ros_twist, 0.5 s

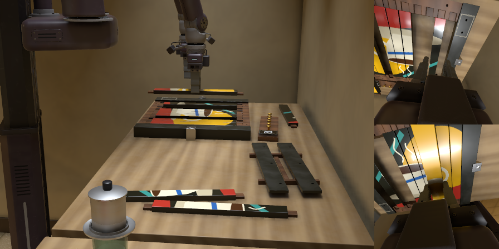R 424 69 140, 0 -1 -100, -34 -94 1, 34. L 454 293 152, 0 0 -100, 36 93 0, 41. Base. Camera 8 -1497 456, 23 94 -26, 97 -24 0

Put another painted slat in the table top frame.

right_twist: {linear: {x: -0.005, y: -0.002, z: -0.032}, angular: {x: 0.01, y: 0.01, z: -0.01}}
right_gripper: {position: 0.024}
left_twist: {linear: {x: 0.000, y: 0.000, z: 0.000}, angular: {x: 0.00, y: 0.00, z: 0.00}}
left_gripper: {position: 0.041}
cmd_vel: {linear: {x: 0.000, y: 0.000}, angular: {z: 0.000}}
